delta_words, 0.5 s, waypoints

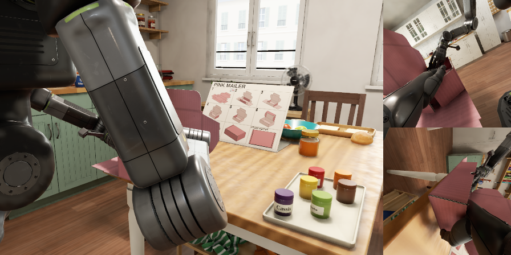R 18 327 782, 51 64 58, -80 12 58, 17, tips 15 31 124, 21 62 126, 4 63 125, -13 63 122, -27 66 109. L -198 351 866, 29 87 -40, -76 46 46, 27, tips 51 -105 74, 26 -141 100, 4 -154 101, -17 -145 98, -40 -123 85. Base. Camera 353, 0 22 97, 100 -1 0

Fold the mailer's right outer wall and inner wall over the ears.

R right 3 near 2 tipaway 1 ccw 1 tipright 1 close 1t500500500i500500499m500500500r500500500 L left 1 down 3 tipaway 0 open 1t500500501i501498497m500501500r500501500l500500500 B500500500
